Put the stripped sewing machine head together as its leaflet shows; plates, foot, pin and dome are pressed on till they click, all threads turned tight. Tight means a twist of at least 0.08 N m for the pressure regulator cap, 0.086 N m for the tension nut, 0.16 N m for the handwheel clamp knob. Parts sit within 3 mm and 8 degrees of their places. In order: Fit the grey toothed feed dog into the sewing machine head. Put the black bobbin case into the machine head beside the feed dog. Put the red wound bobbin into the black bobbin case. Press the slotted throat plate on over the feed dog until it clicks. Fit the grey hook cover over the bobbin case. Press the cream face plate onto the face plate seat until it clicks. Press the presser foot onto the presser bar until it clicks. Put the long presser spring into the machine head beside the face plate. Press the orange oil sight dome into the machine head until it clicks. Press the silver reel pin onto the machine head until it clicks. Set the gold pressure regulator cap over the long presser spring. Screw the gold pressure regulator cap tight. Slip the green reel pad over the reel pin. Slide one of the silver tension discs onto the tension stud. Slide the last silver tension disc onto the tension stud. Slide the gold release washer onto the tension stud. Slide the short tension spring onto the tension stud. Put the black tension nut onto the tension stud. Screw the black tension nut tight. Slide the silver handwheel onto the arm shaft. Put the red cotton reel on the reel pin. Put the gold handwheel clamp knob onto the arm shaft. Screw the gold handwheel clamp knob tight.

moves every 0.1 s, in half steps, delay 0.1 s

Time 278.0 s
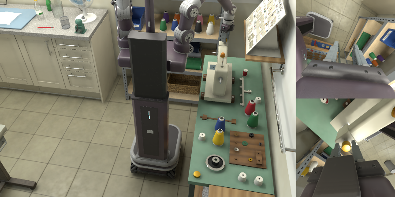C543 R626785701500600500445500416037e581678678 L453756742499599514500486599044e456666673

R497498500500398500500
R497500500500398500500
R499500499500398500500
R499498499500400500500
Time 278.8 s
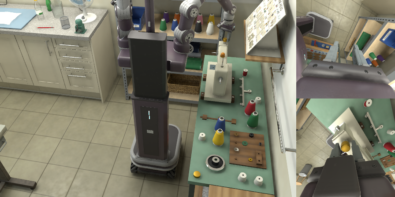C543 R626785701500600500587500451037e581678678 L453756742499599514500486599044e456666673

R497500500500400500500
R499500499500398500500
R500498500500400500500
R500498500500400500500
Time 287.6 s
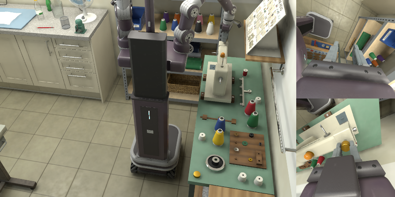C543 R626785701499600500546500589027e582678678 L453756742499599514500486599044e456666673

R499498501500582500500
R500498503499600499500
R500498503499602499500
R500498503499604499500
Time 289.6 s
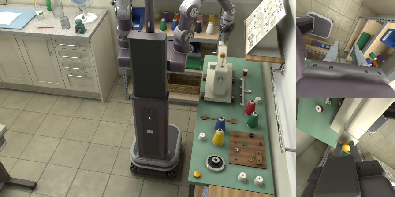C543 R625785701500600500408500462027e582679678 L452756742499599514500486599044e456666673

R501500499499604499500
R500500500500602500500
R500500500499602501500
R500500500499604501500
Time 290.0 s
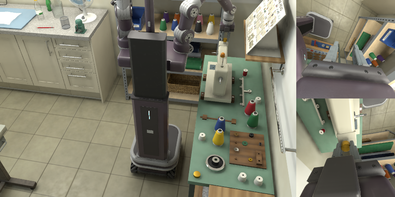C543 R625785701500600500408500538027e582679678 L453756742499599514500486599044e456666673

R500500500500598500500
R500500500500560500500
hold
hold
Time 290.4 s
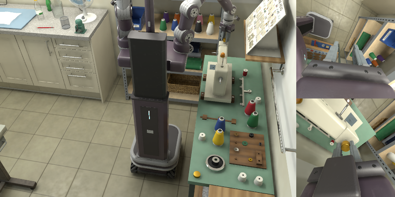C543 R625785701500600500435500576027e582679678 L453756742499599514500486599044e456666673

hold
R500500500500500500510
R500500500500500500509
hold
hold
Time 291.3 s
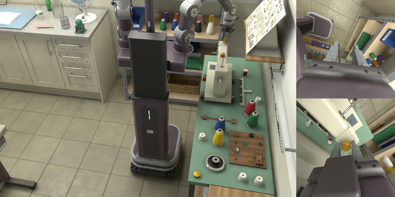C543 R626785701500600500420500560036e582679678 L453756742499599514500486599044e456666673

R497498500500402500500
R499498499500402500500
R499498499500402500500
R499498499500402500500
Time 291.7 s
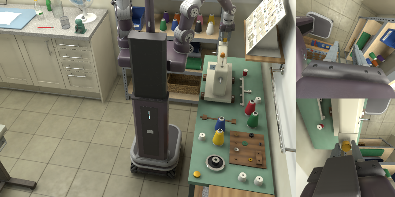C543 R626785701500600499400500490036e582679678 L453756742499599514500486599044e456666673

R500498500501402501500
R500498500501402501500
R499500499500402500500
R499500499500404500500
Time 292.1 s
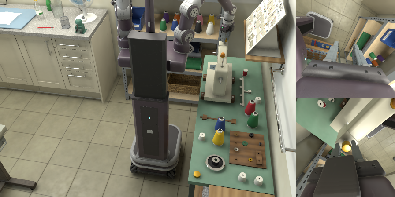C543 R626785701500600500440500420036e582679678 L453756742499599514500486599044e456666673

R497498500500402500500
R497498500500402500500
R499498499500418500500
R499498499500448500500
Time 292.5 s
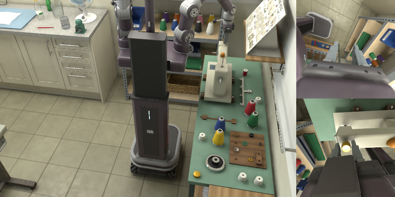C543 R626785701500600500501500400036e582679678 L453756742499599514500486599044e456666673

R500498500500472500500
hold
hold
hold
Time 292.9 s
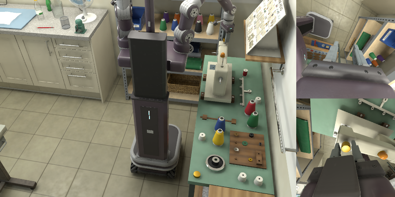C543 R626785701500600500527499404036e582679678 L453756742499599514500486599044e456666673

R497498500500500500464
hold
hold
hold
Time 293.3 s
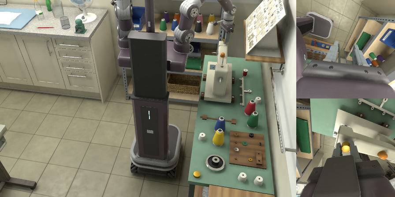C543 R626785701500600499527499404027e582679678 L453756742499599514500486599044e456666673

R497498500500524500500
R497498500500564500500
R497498500500592500500
R497498500500600500500
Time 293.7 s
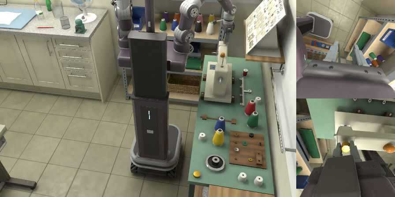C543 R626785701500600499496500400027e582679678 L453756742499599514500486599044e456666673

R497498500500602500500
R499498501500604500500
R497498503499604499500
R497498503499604499500
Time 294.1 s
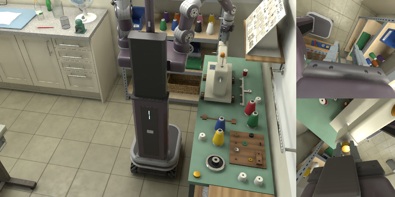C543 R626785700500600500427500431027e582679678 L453756741499599514500486599044e456666673

R499498504500602500500
R499498504500602500500
R499498504500602500500
R502498504500604500500
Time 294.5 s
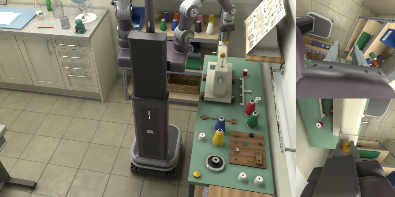C543 R625785700500600499400500510027e582679678 L453756741499599514500486599044e456666672

R502498504500606500500
R502498504499604499500
R501498501499580499500
R500498500500542500500
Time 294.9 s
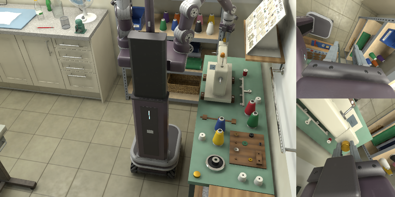C543 R626785701499600499430500571027e582679679 L453756742499599514500486599044e456666673

hold
hold
R499498499501502499510
hold
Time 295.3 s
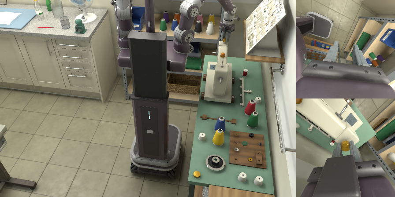C543 R626785701499600499434500575029e582679679 L453756742499599514500486599044e456666673

hold
hold
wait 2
R499486499e487506494 Le501516493
R499470499500500500507
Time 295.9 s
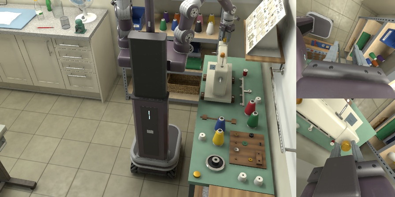C543 R626785701500600500435500576037e582679678 L453756742499599514500486599044e456666673

R497450500500498500500
R494440500499494499500
R485462502495484493500
R476488503492474488500
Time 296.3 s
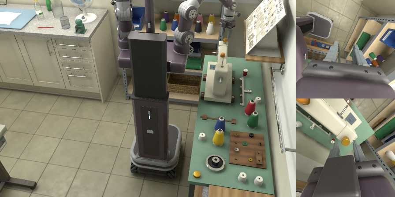C543 R625775701501600499432502574044e574676675 L453756742499599514500486599044e456668672

R472502505494468486500
R472504505494468486500
R473504503494468486500
R475504502494466486500
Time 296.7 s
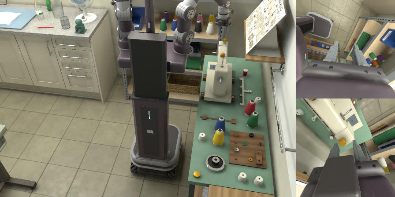C543 R620775702511599495419512558044e569674674 L453756742499599514500486599044e456668672

R475506502495466488500
R475506502495466490500
R475506502497466492500
R475506502497466492500
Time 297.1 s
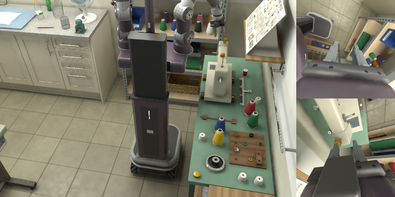C543 R615776703522597495409522534044e563673673 L453756742499599514500486599044e456668672

R475508502498466493500e485492492 Le500502500
R475506502498466496500e487490494
R475506502498464496500e487494491
R475504502498464496500e487492491
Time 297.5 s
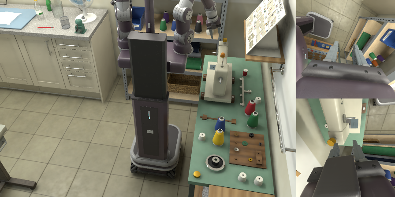C543 R608778703528596501404528506044e558671670 L453756742499599514500486599044e456668672

R473500503497466497500e487490491 Le500496503
R473496506499464499500
R472494507497464500500
R469490510496464502500
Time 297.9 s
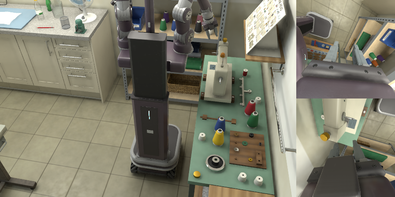C543 R603778704529595507407530479044e554670667 L453756742499599514500486599044e456668672

R465486512496464502500
R465480512496466502500
R465474515495466503500
R463470518495464506500
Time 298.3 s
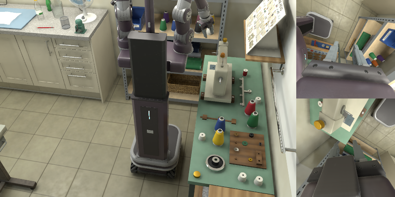C543 R595775707526596511416529454044e550668663 L453756742499599514500486599044e456668672

R460466521493464507500
R460460521493466507500
R459454522495466509500
R459452522494466510500
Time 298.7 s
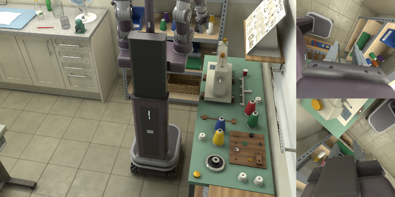C543 R588768710521597512428524434044e547667659 L453756742499599514500486599044e456668672

R460450518494466510500
R464452516496470510500
R470462513498476509500
R478474507499484507500
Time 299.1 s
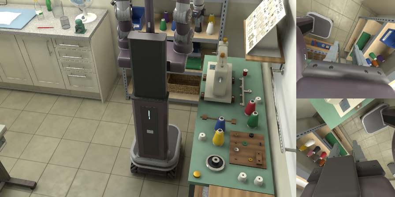C543 R580757715512599513446517418044e545667654 L453756742499599514500486599044e456668672

R488482505499490504500
R493488502
R496494502499498501500
hold
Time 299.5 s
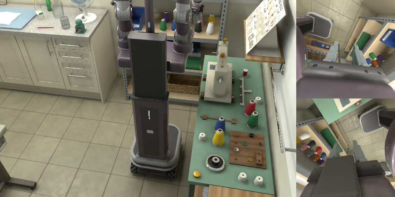C543 R576753716508599512453514413044e544667653 L453756742499599514500486599044e456668672

R500500500
hold
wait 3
R501500501
hold
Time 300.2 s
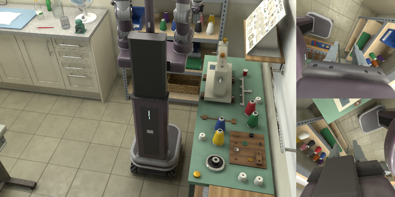C543 R576753716507599512453514413044e544667653 L453756742499599514500486599044e456668672

hold
hold
B499500498
B495499490
B488498480
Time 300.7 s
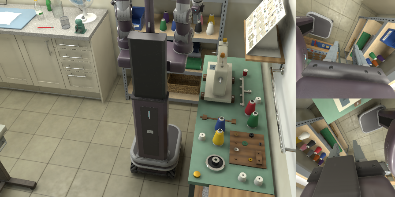C543 R577753715507599512453514413044e544667653 L453756742499599514500486599044e456668672

B482498469
R501496490 B477497459
B472497449
B467496442
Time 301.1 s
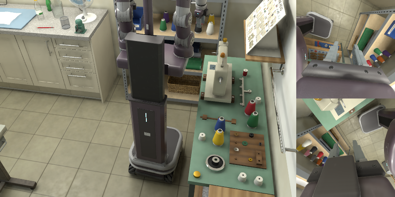C543 R582753698508599511444514418044e543667641 L461756738500599514511487599044e457668668

B463496436
B460496430
B458497425
B457497423
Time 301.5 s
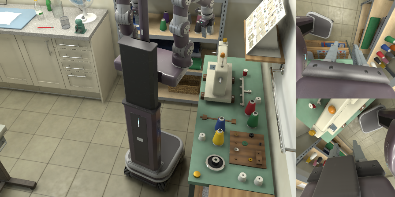C543 R586753659510599509426514434044e534667610 L479756725503599513533487593044e458668658

B456496422
B456496421
B457496424
B459496428
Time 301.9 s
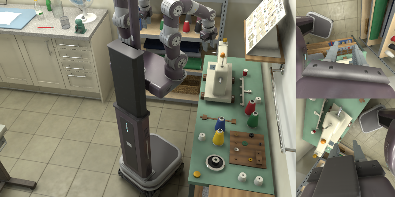C543 R582753624512599507414514451044e524667590 L491756711506599512552486584044e457668651

B461497431
B465497438
B470497445
B474497454
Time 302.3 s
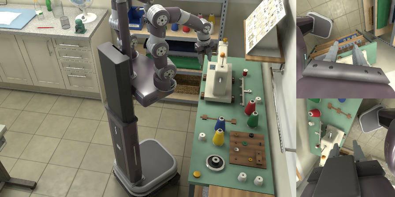C543 R570753588514599504405514471044e503667566 L499756693509599511569486571044e453668642

B480497464
B485498473
B491499483
B496499493
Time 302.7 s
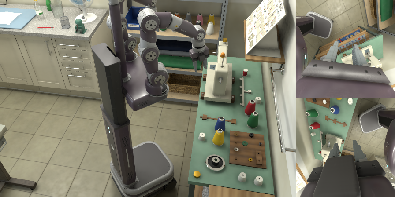C543 R563753575514599503403514479044e494667559 L502756686510599510575486565044e452668639

B500496493
B502490485
B502484474
B502477463
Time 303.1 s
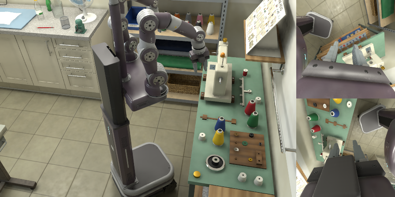C543 R563753571514599502403514482044e495667557 L506756684510599509577486562044e454668637

B502471453
B502467445
B501463438
B501458431
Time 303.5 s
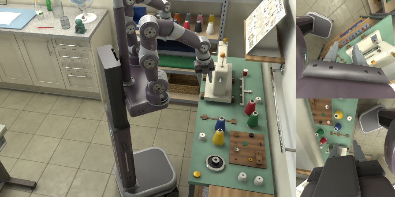C543 R566753540514599499401514500044e495667538 L529756661511599508587487547044e469668625

B502455426
B502454423
B502453422
B502453422
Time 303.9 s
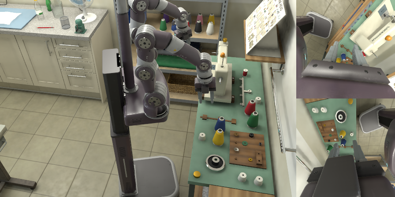C543 R560753501513599496404514522044e490667516 L552756627513599505596487526044e486668606

B502454423
B501456427
B501458430
B502462437
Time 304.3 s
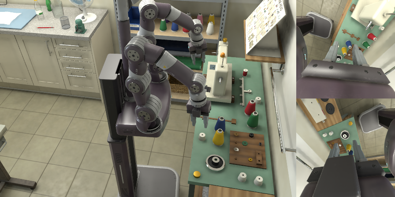C543 R545753465512599494411514544044e481667495 L566756590513599502599487504044e496668584

B502466443
B502472453
B501477461
B501483471
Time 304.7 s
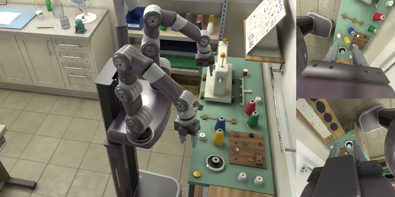C543 R531753443511599492419514556044e472667483 L571756563514599500598487489044e501668569

B501489482
hold
hold
hold
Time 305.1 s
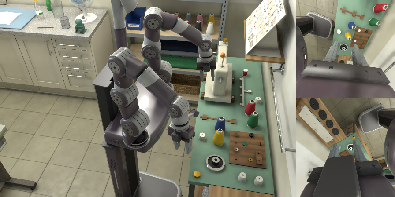C543 R527753439511599492421514559044e470667480 L571756558514599500598486486044e502668565

hold
hold
hold
hold
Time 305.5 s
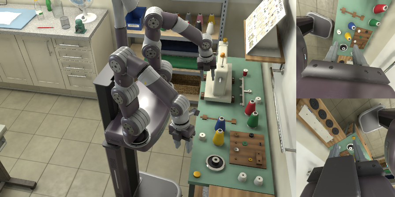C543 R528753440511599491420514559044e470667481 L571756559514599499598486486044e501668565

hold
hold
L507508498
L514520494500500503504
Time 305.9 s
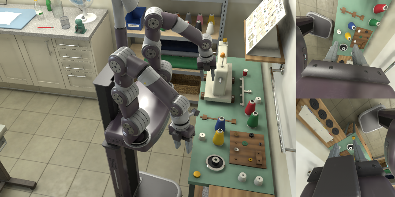C543 R527753440511599491420514559044e470667480 L571757558514599499598486486044e502667565

L529538488
Re500502500 L543556482500502503503e587494489
L552570477499502504500
L557576475500502506503
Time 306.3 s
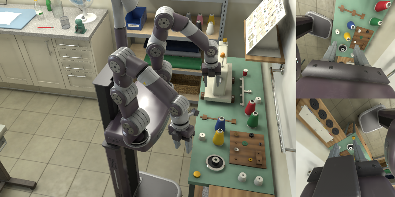C543 R527753440511599491420514559044e470667481 L578766555511599499598489485051e514667564

L555578474499502504500
L554580473500504503503
L554580473500504503500
L552580474499502501503
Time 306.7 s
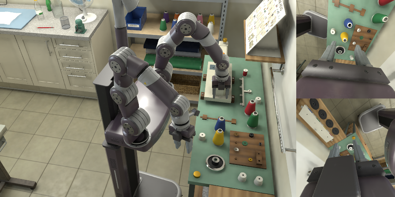C543 R528753440511599491420514559044e470667481 L590784550506600500598494483057e538673559

L552580474499502501500
L554582473500502503503
L554582473
L552582474500502500500
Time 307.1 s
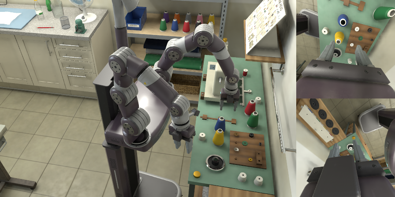C543 R528753440511599491420514559044e470667481 L603804543502600500598498482063e562690552

L551582473500502500500
L549580474500502500500
L549580474500502500500
L549582472500502500500
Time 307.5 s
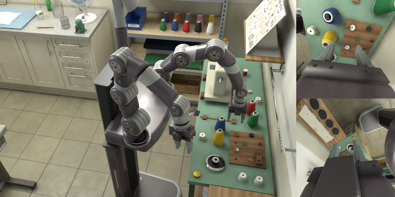C543 R528753440511599491420514559044e470667481 L615823537500600500598500480063e576708547

L549582472
L547582475500502500500
L542576476
L537568479
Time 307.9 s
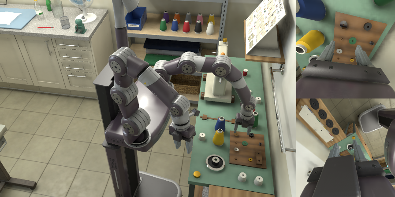C543 R528753440511599491420514559044e470667481 L625841532498600501598502479063e583728543

L529550483
L519534488
L511520494
L507512495499502499500
